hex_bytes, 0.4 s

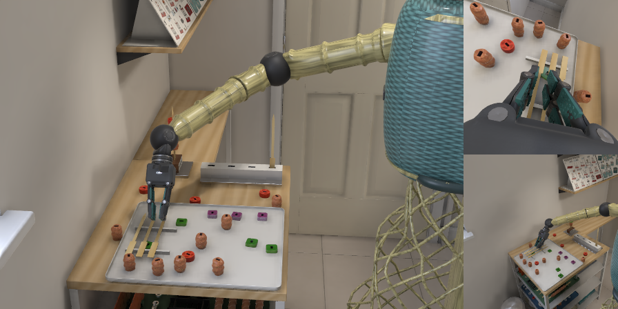R -223 961 1612, -6 76 -64, -100 0 10, 19. Base. Camera 1049, 0 43 90, 100 0 0

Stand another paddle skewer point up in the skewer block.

6E2803935800800800D48800800800
